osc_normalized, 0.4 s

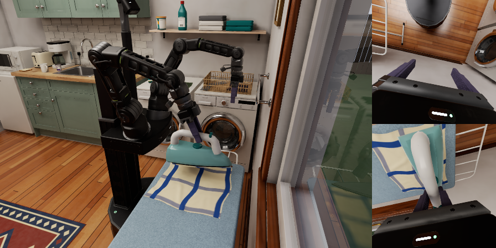R 469 -335 1065, 41 -1 -91, 1 100 -1, 29. L 549 197 1070, 0 0 -100, 0 100 0, 110. Camera 659 -1139 1530, -27 86 -44, 96 30 -1

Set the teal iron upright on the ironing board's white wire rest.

[0.002, 0.607, 0.006, 0.000, 0.000, 0.000, 0.99, 0.000, 0.002, -0.001, 0.000, 0.000, 0.000, -1.00]
